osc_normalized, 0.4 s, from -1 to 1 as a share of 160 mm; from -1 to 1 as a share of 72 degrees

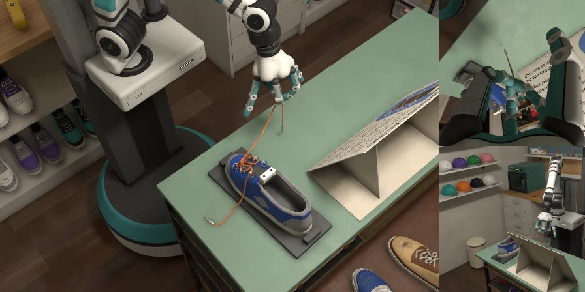R 523 185 156, 30 0 -95, 95 -9 30, 0, tips 0 -6 136, 89 -29 145, 5 4 136, -6 4 137, -95 -31 143. Base. Camera 1087 -420 1114, -48 33 -81, 66 75 -8

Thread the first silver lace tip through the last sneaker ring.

[-0.005, 0.003, 0.004, 0.000, 0.000, 0.000, 1.00, 0.000, 0.000, 0.000, 0.000, 0.000, 0.000, 0.000, 0.000, 0.000, 0.000, 0.000, 0.000, 0.000, 0.000, 0.000, 0.000, 0.000, 0.000]
